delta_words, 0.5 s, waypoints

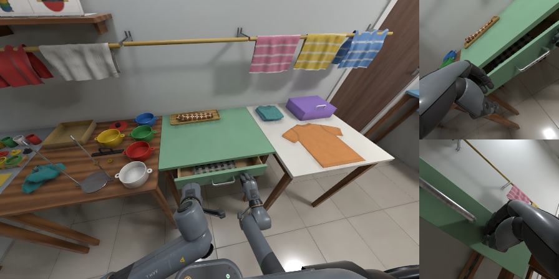R 179 711 411, -15 46 87, -8 -89 46, 3, tips 17 37 123, 24 56 124, 6 57 125, -13 41 67. L -56 590 245, -2 99 11, 18 11 -98, 29, tips 17 -24 123, 26 -70 125, 6 -70 124, -13 -40 67. Base. Head -6 45. Camera 1414, 0 70 71, 100 0 0

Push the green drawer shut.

R left 5 away 21 tipaway 3 tipleft 1 open 2t500500500i500502501m500502501r500500500 L right 0 open 1t500500500i500500500m500500500r500500500 B500500500
